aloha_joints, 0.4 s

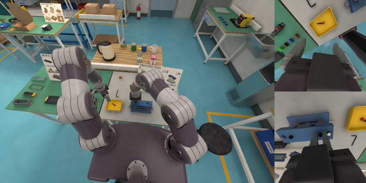R joints -36 46 33 76 0 26 -149, 404 63 129, 0 0 -100, -9 100 0, 19. L joints 21 23 31 105 0 21 -65, 381 310 220, 0 0 -100, -70 -71 0, 94. Torso joints 851. Base. Camera 12 9 913, 54 5 -84, 10 -99 0
[0.360, 0.406, 0.538, 1.834, 0.000, 0.361, -1.138, 1.00, -0.633, 0.801, 0.571, 1.323, -0.002, 0.447, -2.597, 0.20, 0.851, 0.000, 0.000, 0.000]

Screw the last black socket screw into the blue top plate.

[0.360, 0.405, 0.538, 1.835, 0.000, 0.361, -1.137, 1.00, -0.632, 0.805, 0.577, 1.324, 0.000, 0.429, -2.755, 0.20, 0.851, 0.000, 0.000, 0.000]
